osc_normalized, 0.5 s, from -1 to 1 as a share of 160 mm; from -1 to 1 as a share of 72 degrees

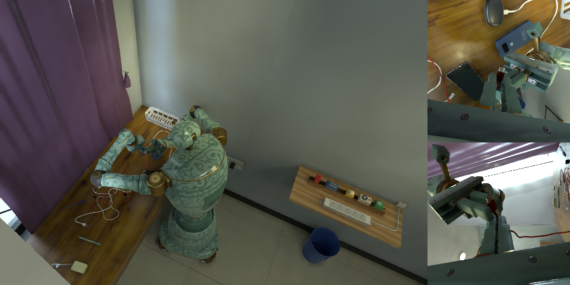R 407 71 421, -3 93 36, 0 36 -93, 2. L 432 79 433, -12 -43 -89, -18 -88 45, 10. Base. Camera -570 743 2120, 35 -50 -80, -71 -69 12

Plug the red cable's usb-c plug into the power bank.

[-0.004, -0.003, 0.001, 0.000, 0.000, 0.000, 0.71, 0.000, 0.000, 0.000, 0.000, 0.000, 0.000, 0.90, 0.000, 0.000, 0.000]
